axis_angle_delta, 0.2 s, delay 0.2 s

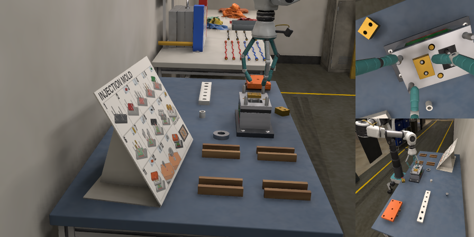R 482 -429 153, 0 0 -100, 76 65 0, 62, tips 0 -37 199, 32 19 199, -32 18 199. Base. Camera 625 1094 532, 9 -94 -33, -100 -10 1

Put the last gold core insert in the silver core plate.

position: -1.0 -1.0 -0.1; rotation: 0.01 0.02 1.00 5.6; gripper: 6.2; thumb: 0.0 0.0 0.0; index: 0.0 0.0 0.0; middle: 0.0 0.0 0.0
base: 0.0 0.0 0.0
